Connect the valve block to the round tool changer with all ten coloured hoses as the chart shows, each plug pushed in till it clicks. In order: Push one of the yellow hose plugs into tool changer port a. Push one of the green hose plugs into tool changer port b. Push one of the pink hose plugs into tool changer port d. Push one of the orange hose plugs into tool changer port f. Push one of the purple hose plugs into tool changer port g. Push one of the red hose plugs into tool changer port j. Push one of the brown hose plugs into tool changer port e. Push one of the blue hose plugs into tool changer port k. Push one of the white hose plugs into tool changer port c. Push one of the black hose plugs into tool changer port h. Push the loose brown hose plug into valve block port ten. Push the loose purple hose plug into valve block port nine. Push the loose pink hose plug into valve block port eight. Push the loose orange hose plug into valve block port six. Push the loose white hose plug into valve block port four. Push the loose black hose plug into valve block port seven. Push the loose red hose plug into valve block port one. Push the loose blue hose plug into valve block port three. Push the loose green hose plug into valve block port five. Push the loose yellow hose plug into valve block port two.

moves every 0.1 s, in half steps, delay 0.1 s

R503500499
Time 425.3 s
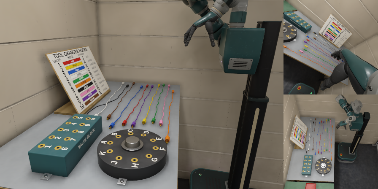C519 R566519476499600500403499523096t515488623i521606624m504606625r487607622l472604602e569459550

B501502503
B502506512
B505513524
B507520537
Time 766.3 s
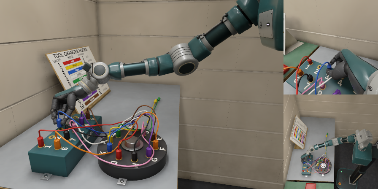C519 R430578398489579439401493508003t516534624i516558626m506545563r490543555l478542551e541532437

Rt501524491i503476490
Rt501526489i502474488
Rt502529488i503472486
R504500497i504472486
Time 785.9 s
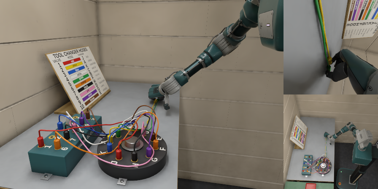C519 R524600517527557577405505530012t515529624i514568625m506543574r490540566l478539559e599519482

Rt500503500i501493500
R505504498t500503500
Rt499504500i501491499
Rt500504500i502490499
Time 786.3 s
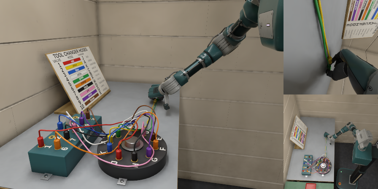C519 R523600517527557577405505530007t515533624i515566627m506543574r490540566l478539559e599519482

Rt500504500i502490499
Rt501504499i502490498
Rt501514495i503481493m500500497r500500497l501500498
Rt503524489i506471487
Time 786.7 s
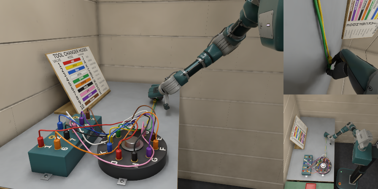C519 R523600517527557577405505530004t515535625i515564627m506543574r490540566l478539559e599519482

Rt503527488i506470486m500500497r500500497l501501497
Rt503527488m500500497r500500497
Rm500500497r500500497l501500498
R505500496m500500497r500500497l500500498
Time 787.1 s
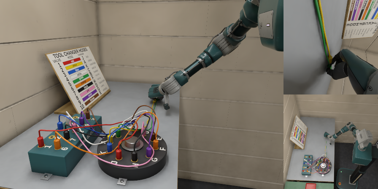C519 R523600517527557577405505530001t516537624i515560626m506544571r490540563l479540556e599519482

R503474495m500500497r500500497l500500498
R499442493497500501500
R488412484485500506500t502524490i505474489m500500497r500501497l500501498
R479398475476500507500t501517494i503481493m500500497l500501498
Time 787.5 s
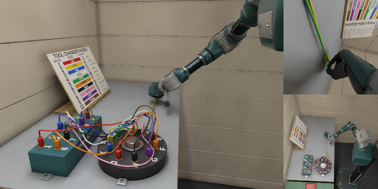C519 R523592516527559576405506530001t516536624i515560626m506544567r490540559l479540554e603512485

R469396465470500509500t501513495i503485495m500500497r500501498l500501498
R459402457469500511500t501516494i503482494m500501498r500501499e506444519
R453412449469500511500t502519492i504479492m500501498l500501499e493462512
R446420444469500511500t502522491i504477490r499501499
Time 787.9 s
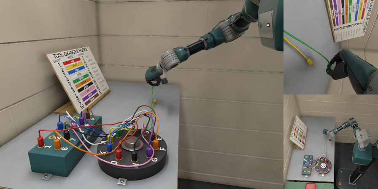C519 R517574509522574563404505528001t516536624i516561626m506544564r490541557l478541552e605503489

R441430436469500511500t501520492i503479491r499501499
R437438432470500509500t500512496i500486495r500501499
R434446428471498507500t501512496r500501499
R433452427472498510500
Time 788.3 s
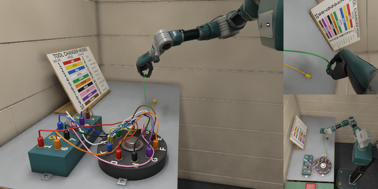C519 R504559496516588544404504527002t515536624i515560626m506545562r490542556l478542551e599501489

R431460426472500510500i502487496
R430466423473500508500
R428472422473500508500e436518483
R428478422475500509500e435516481
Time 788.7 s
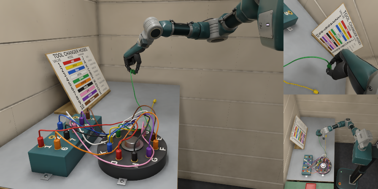C519 R486550477509597522403503525002t516536624i515561626m506545562r490543556l478542551e583507486

R429484421475500509500
R429488421472500510500
R428494422472500510500
R428500422472500510500
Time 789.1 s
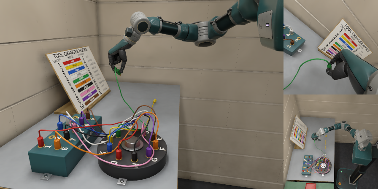C519 R470547459502600502403502524002t516536624i515561626m506545562r490543556l478542551e569512480

R427508421470498509500
R428514422469498511500t501514495i503485495
R430524423468500512500t501517494i503482494
R433534427466500511500t501520493i503479492
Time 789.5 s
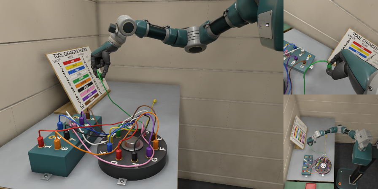C519 R453549442496598479403501523002t516536624i516561626m506545562r490543556l478542551e557518470

R439544433465500510500t502522491i504477490
R446556441465500510500t503525490i505474489e472532451
R456568451466500511500t503527488i505472487
R467574464469500511500
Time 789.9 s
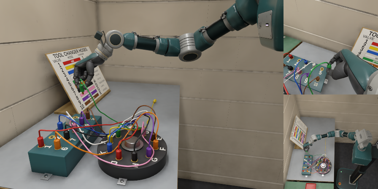C519 R441558428491590457402500522001t516536624i518560626m506545562r490543556l478542551e551523461

R482570479481502506500
R492556489494502503500
R498532495
Rt503524490i504476490
